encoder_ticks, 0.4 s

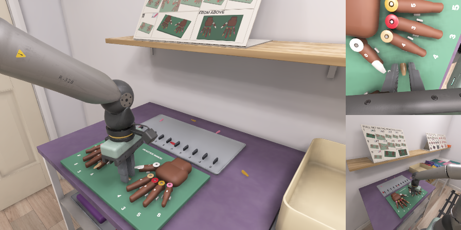R joints -18 -2 -18 127 -1 55 75, 383 -4 29, 0 0 -100, -96 -26 0, 18. Torso joints 299. Base. Camera 125 -398 414, 68 60 -42, 65 -76 -2
1847,2029,1843,3493,2039,2670,2900,18,299,0,0,2048

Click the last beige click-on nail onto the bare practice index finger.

1847,2034,1843,3496,2040,2661,2899,8,299,0,0,2048
